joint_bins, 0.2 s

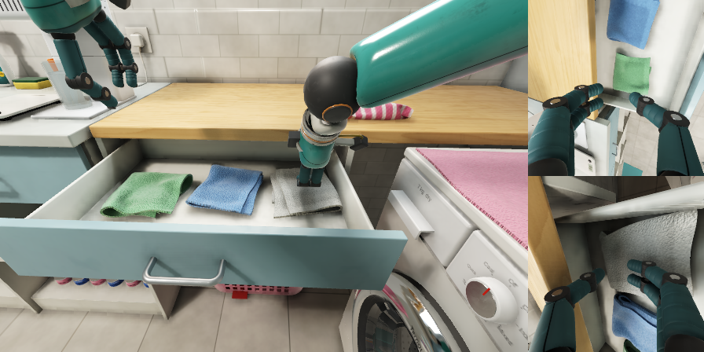R joints 86 34 -99 80 46 -54 -88, 615 -90 816, 60 -3 -80, -80 4 -60, 31, tips 0 -25 145, 12 24 146, -12 24 146. L joints 118 61 -120 97 -82 46 -127, 564 229 989, 36 -2 -93, -93 4 -36, 36, tips 0 27 146, 12 -26 146, -12 -26 146. Torso joints 486. Base. Head 0 33. Camera 197 0 1063, 84 0 -54, 0 -100 0

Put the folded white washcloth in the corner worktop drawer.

133 132 131 132 162 122 107 63 128 128 128 128 128 128 128 128 128 128 128 128 128 128 128 128 74 128 128 128 128 128 128 128 128 128 128 128 128 128 128 128
